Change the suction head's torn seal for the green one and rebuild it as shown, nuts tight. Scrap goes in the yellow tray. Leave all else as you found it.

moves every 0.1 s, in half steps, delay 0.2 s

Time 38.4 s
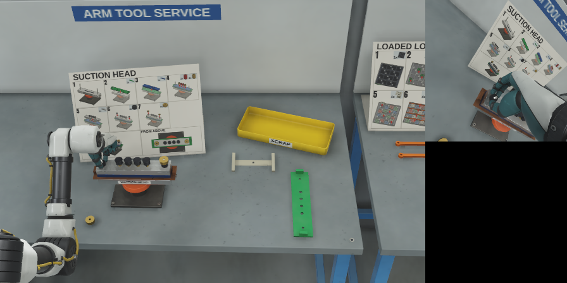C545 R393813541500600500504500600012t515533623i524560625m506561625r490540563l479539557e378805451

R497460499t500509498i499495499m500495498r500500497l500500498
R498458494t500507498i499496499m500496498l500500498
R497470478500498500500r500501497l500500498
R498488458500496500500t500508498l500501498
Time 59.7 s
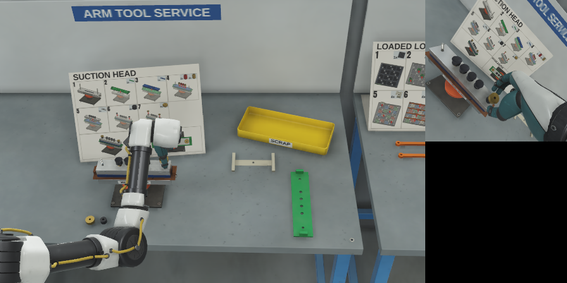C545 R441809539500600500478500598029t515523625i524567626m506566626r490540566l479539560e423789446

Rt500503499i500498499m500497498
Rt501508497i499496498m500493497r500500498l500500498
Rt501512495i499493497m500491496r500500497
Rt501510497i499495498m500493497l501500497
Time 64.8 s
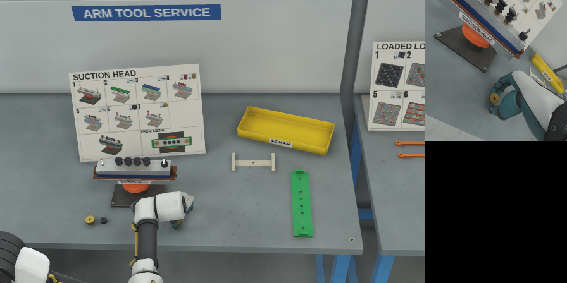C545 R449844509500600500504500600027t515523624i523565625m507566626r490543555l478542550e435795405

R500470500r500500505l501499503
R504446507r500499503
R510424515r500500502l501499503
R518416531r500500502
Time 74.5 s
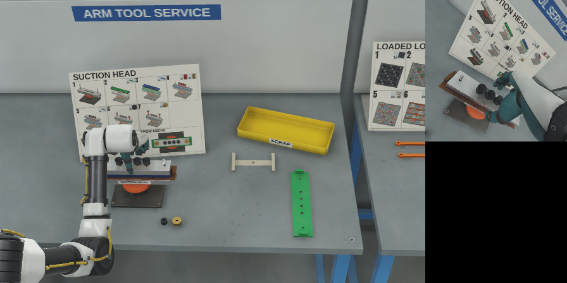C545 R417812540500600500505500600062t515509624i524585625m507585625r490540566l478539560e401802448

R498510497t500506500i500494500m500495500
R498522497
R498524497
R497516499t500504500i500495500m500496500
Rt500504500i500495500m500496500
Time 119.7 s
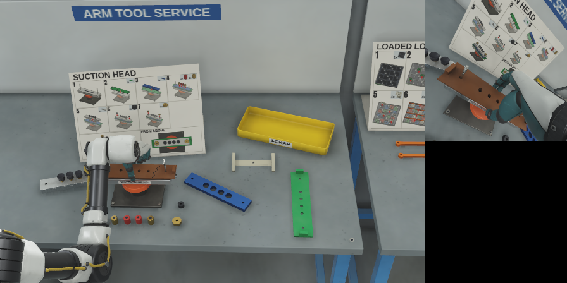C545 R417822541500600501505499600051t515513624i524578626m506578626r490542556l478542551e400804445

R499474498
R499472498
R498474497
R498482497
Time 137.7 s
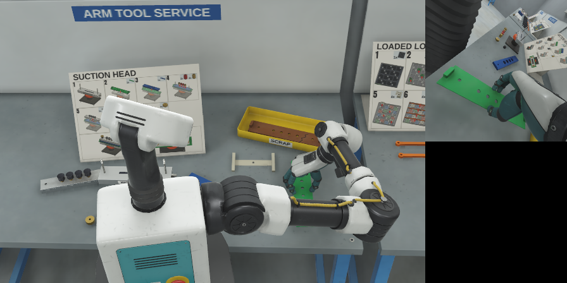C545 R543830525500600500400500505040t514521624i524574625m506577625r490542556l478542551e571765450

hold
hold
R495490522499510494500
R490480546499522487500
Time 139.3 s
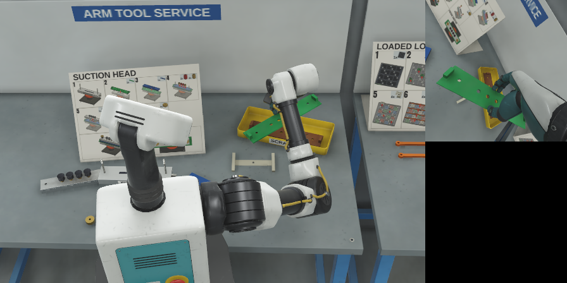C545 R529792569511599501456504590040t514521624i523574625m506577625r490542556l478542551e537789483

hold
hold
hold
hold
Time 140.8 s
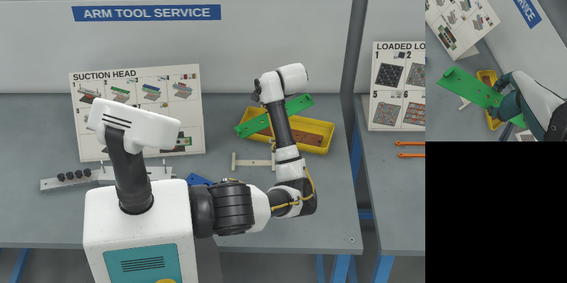C545 R520791565511599502459503591040t514521624i523574625m506577625r490542556l478542551e526790480

B494549490
B493554490
B492559489
B491561488
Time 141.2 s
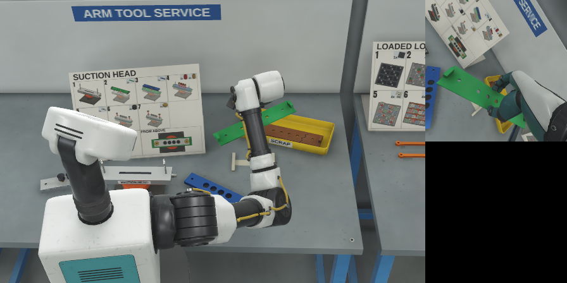C545 R504791557511599501462503592040t514521624i523574625m506577625r490542556l478542551e507790472

B491564487
B491565487
B491566487
B491565488
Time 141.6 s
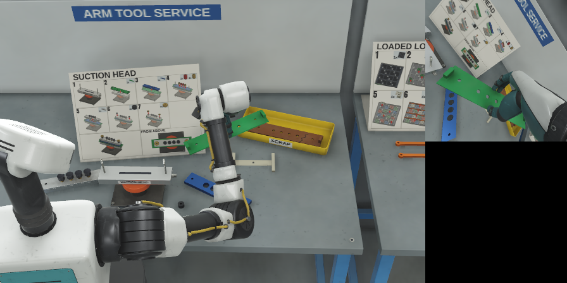C545 R482791548511599501465503594040t514521624i523574625m506577625r490542556l478542551e482790462

B492564488
B492562488
B492559489
B492555489
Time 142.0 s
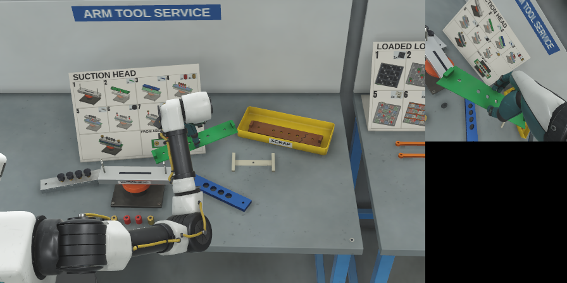C545 R459791539511599501469503595040t514521624i523574625m506577625r490542556l478542551e456790454

B493551490
B494546491
B494540492
B495534493
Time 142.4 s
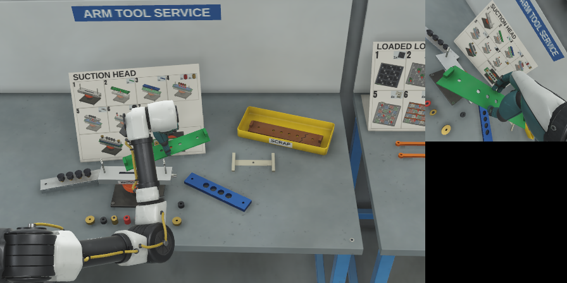C545 R440791533511599500472503596040t514521624i523574625m506577625r490542556l478542551e436789448

B496527495
B497521496
B498513498
hold
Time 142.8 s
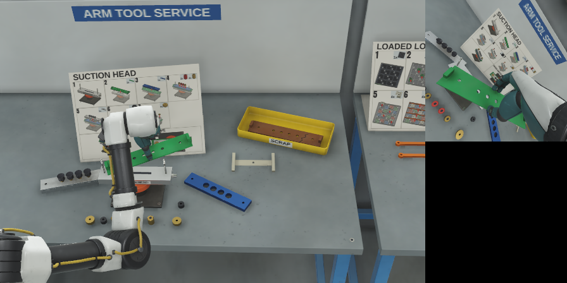C545 R430791530511599500473503596040t514521624i523574625m506577625r490542556l478542551e424789444

hold
hold
hold
hold
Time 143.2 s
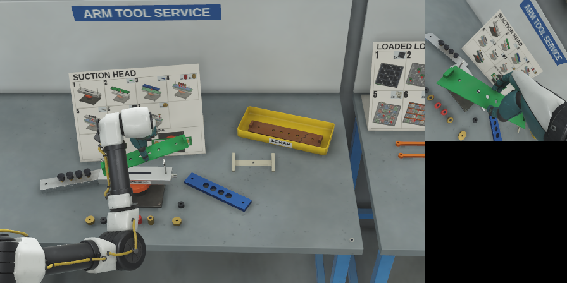C545 R430791529511599500473503596040t514521624i523574625m506577625r490542556l478542551e423789444

hold
hold
hold
hold
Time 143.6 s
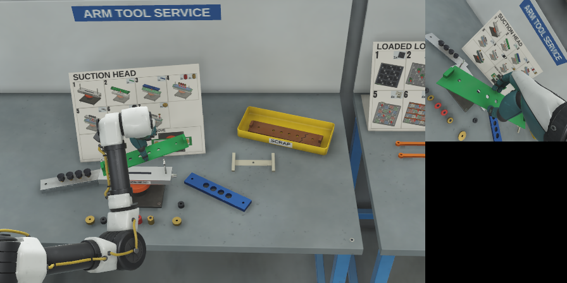C545 R429791529511599500473503596040t514521624i523574625m506577625r490542556l478542551e422790444

R490496507501504502500
R475500517501510504500
R459520532501526509500
R450542543502540513500
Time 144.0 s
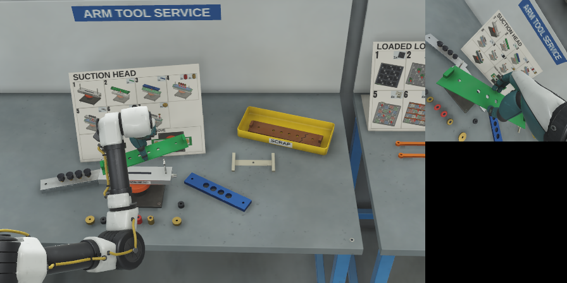C545 R427791531509600500477502597040t514521624i523574625m506577625r490542556l478542551e419791447

R451552542502538513500
R463550532503530508500
R481534515502516503500
R494516502
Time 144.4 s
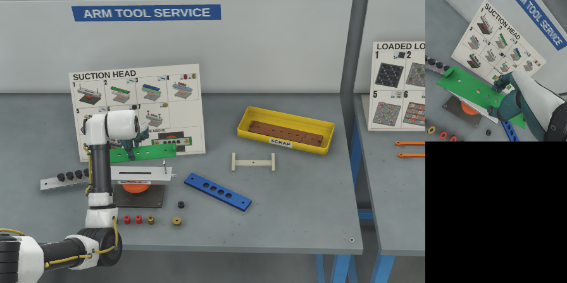C545 R418802540501600500502500600040t514521624i523573625m506577625r490542556l478542551e403797452

R498504497
R498500497500500500500
hold
hold
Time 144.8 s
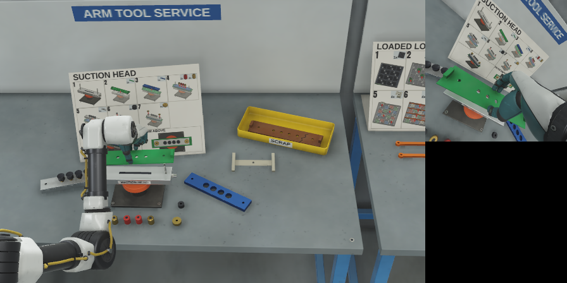C545 R417805540500600500504500600040t514521624i523573625m506577625r490542556l478542551e402798451

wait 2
R499496498499504503500
R501500497501508504500
R499502498501506504500
R499504498
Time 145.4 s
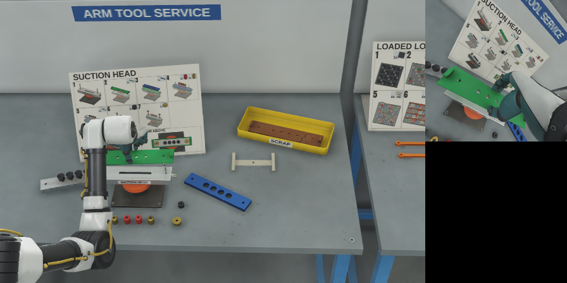C545 R417805540498600500506500600040t514521624i523573625m506577625r490542556l478542551e402798451

R497502499
R497504499
R497506499
R497508499
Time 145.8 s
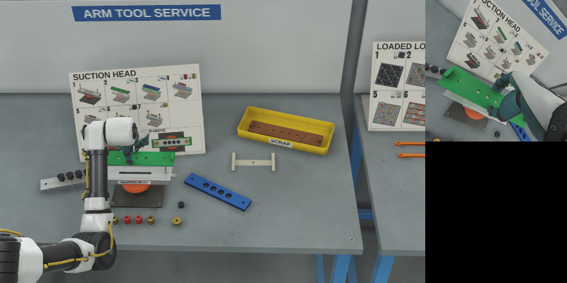C545 R417806541497600500508500600040t514521624i523573625m506577625r490542556l478542551e402799450

R498504497
hold
hold
hold
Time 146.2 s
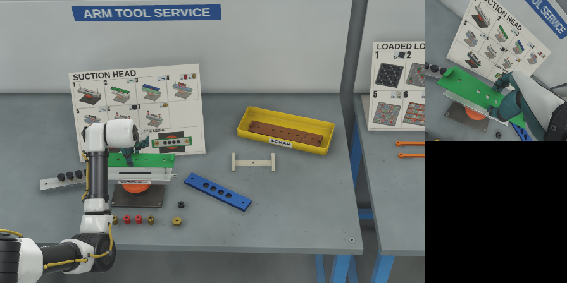C545 R417808541497600500508500600040t514521624i523573625m506577625r490542556l478542551e402799449

R497514499
R497532499
R498546497
R498546497
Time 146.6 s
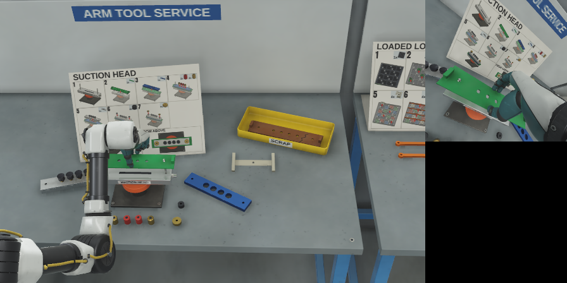C545 R417812541497600500508500600040t514521624i523573625m506577625r490542556l478542551e402801448

R498540497
R499528498
R497514499
hold
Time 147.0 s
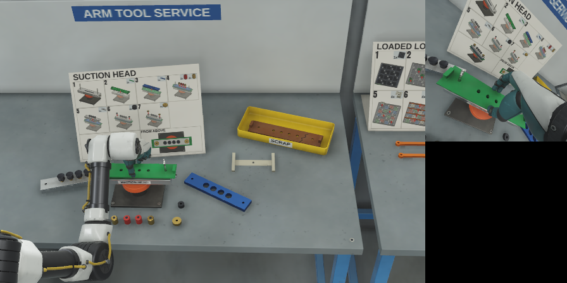C545 R418821541497600500508500600040t514521624i523573625m506577625r490542556l478542551e401803445

R496496498
hold
Rr500501500
R499498498t502509498i500497499m500496499r500500502l500499501
Rt501497500i500505500m500503500r500498506l501497503
Rt501489500i500511500m500508500r500498505l501498507
Rt500487500i500512500m500509500r500498507
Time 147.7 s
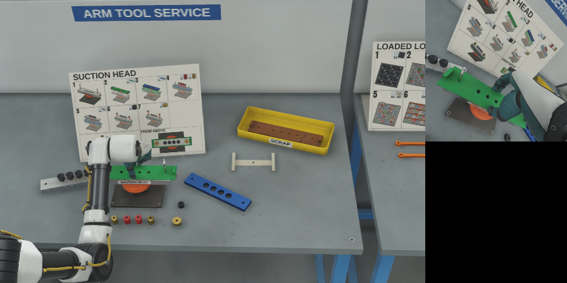C545 R417822541497600500508500600040t514520624i523573625m507576625r490543557l478541552e400803445

hold
R496492498t500496500i500503500r500500504l500500502
R496482498l500500502
R501472497l500500501
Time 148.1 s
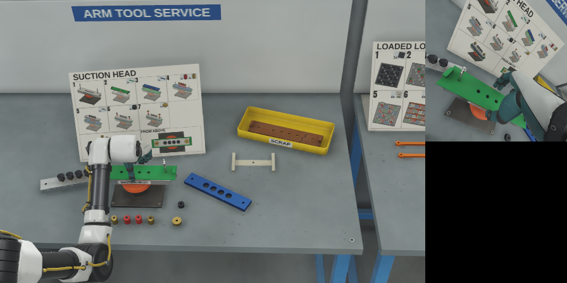C545 R418822541497600500508500600062t515508624i523585625m507585625r490540565l479539558e400803445

R521466498500502500500
R545468496500504500500
R578478494500512500500
R601488492501518497500
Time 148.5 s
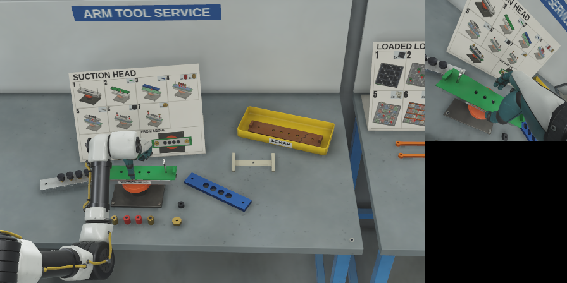C545 R420817541497600500509500600062t515508624i523585625m507585625r490540566l478539560e405801446

R610500491501524497500
R611508490501526497500
R611518490499528498500
R610524491501528497500
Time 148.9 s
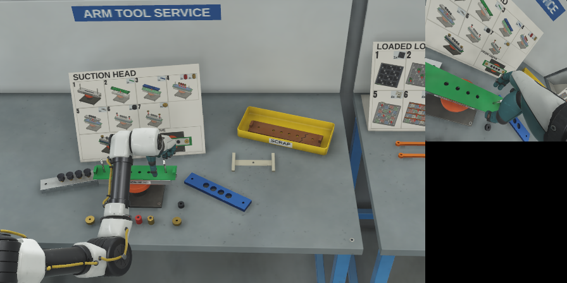C545 R442816539498600500523500597062t515508624i523585625m507585625r490540566l478539560e417795444

R605532492501528497500
R600544491501528497500
R587560493501524497500
R570574494499520496500
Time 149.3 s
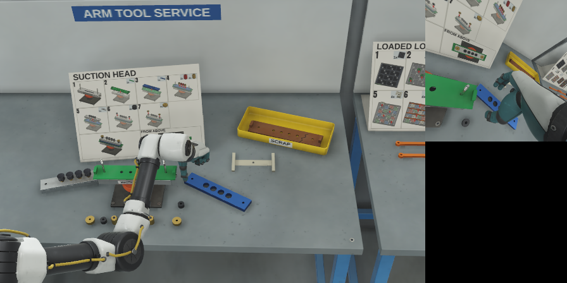C545 R466823538498600500542501591062t515508624i523585625m507585625r490540566l478539560e422789446

R541568497499514496500
R515554497
R501530497
hold
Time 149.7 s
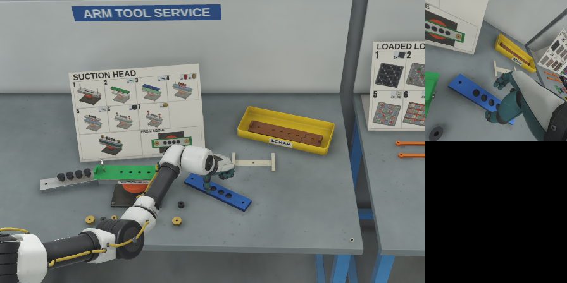C545 R479838538499600499553501585062t515509624i523585625m507585625r490540566l478539560e420785452

hold
hold
hold
R496512498502502499500t500506500i500495500m500495500
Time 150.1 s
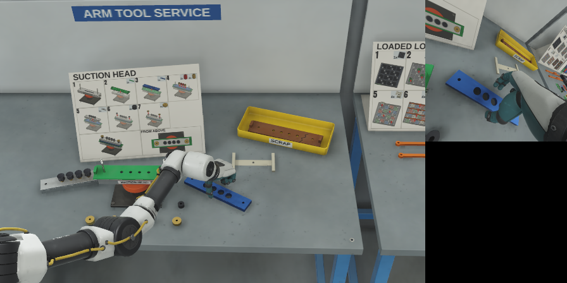C545 R480840537500600500553500585062t515509624i523585625m507585625r490540566l478539560e420785452

R493526497504502499500
R493522497504500499500i500495500
Rt500504500i500495500m500495500
Rt500504500i500495500m500495500
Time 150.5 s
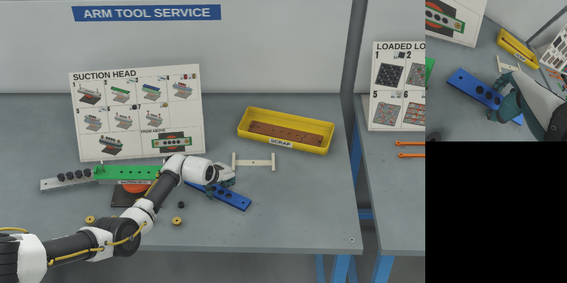C545 R479845538500600502554498584052t515514624i523581625m507581625r490540566l478539560e419787452

Ri500495500
Rt500504500i500495500m500495500
Rt500504500i500495500m500496500
Rt500504500i501500500m500496500
Rt500499500i500499500m499500500
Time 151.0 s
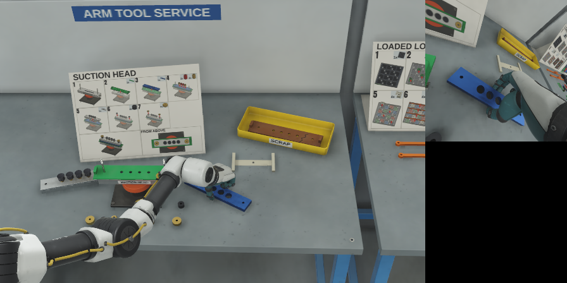C545 R479845538501600502554498584043t515517624i523575625m507575625r490540566l478539560e419786452

Rt501510499i499494499m500496499r500500499l501500499
Rt501521496i499488498m499490497r500500497l501500497
Rt502529492i499485496m500486495
Rr500500497
Rt502528492i498484496m500485496r500500497l501500498
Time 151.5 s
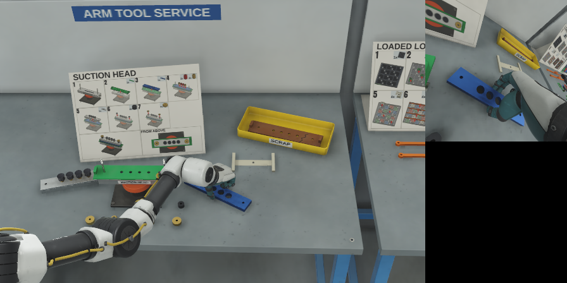C545 R479845538501600502554498584039t515520624i524573625m506574625r490540564l479539557e419787452

Rl501500498
Rr500500497l500500498
Rr500500497l500500498
R498492497
R498490497r500501497l500501498
R498486497
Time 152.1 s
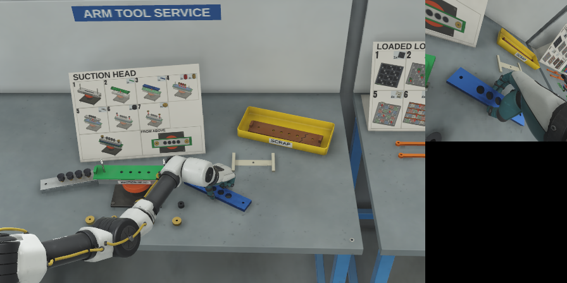C545 R479845538501600502554498584038t515520624i524573625m507573625r490540559l479539554e419787452

R496480498
R496472498r500501499l500501499
R496464498
R496444501500498500500
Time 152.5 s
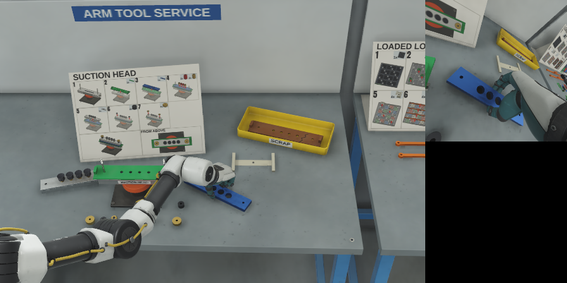C545 R479843538501600502554498584038t515520624i524573625m507573625r490541557l478540552e419787451

R489424505500496500500t503529492m499486495r500501499l500501499
R478406514500490500500
R466402521500486500500
R451400528500482500500
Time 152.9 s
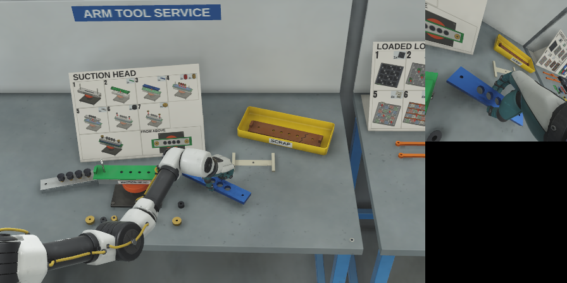C545 R478831539501600502552498585038t515520624i523573625m507573625r490542556l478542551e421786449

R440408528500482500500
R428416529500480500500
R421426526498478501500
R415432521500478500500
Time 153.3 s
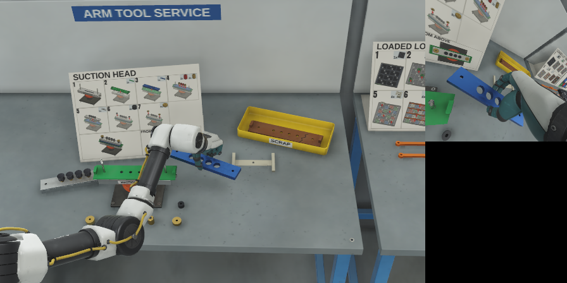C545 R467812545501600502541498591038t515520624i523573625m506573625r490542556l478542551e420784454

R411438514500478500500
R402446505498478501500
R400452498498478501500
R397466487500480500500
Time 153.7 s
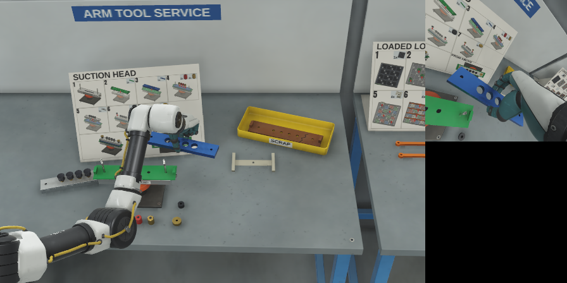C545 R449799549501600502525498597038t515520624i523573625m506573625r490542556l478542551e414784458

R395478476500482500500
R401500468499484503500
R415522463499486503500
R443542469498490501500
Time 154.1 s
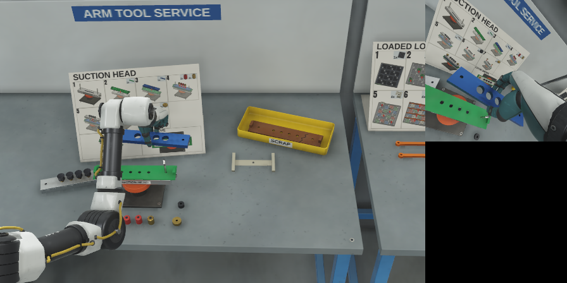C545 R428794546501600502511498599038t516520624i523573625m506573625r490542556l478542551e406791457

R467552479498494501500
R486538490
R495518496
hold
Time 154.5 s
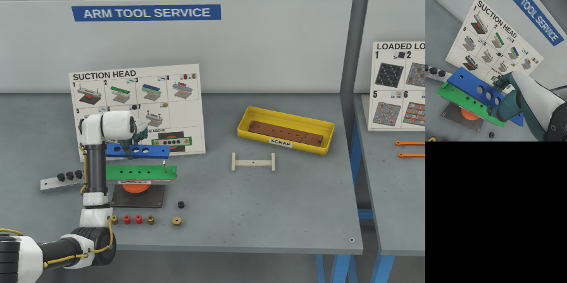C545 R417803540500600501505499600038t516520624i523573625m506573625r490542556l478542551e402799451

hold
hold
Rt501529491i499485497r499501500
R499496498
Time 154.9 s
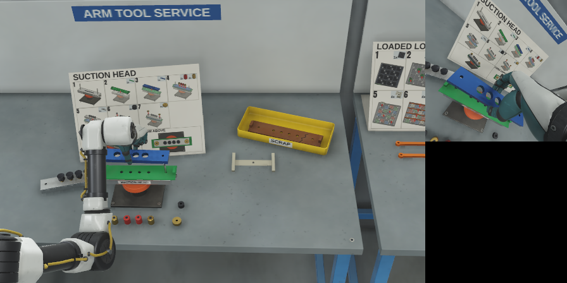C545 R417805540500600501505499600038t516520624i523573625m506573625r490542556l478542551e402799450

hold
hold
hold
R496496498501498497500
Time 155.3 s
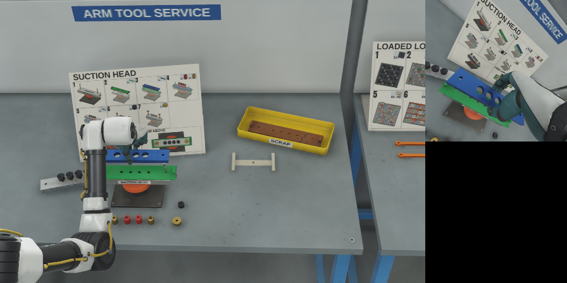C545 R417805540500600501505499600038t514520624i524573625m507573625r490543556l478542551e402799450

R498498497
R498502497501498497500
R499502498
R497504499
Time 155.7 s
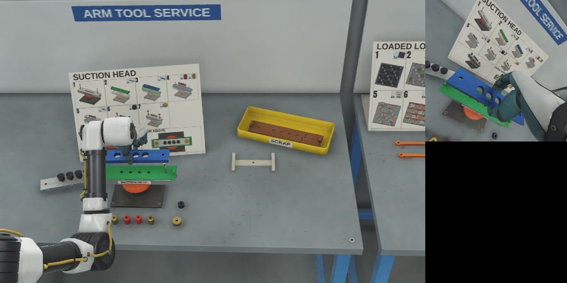C545 R417805540501600501504499600038t514520624i524573625m507573625r489543556l478542551e402799450

R497504499
R497506499
R496506498
R498506497t504529492
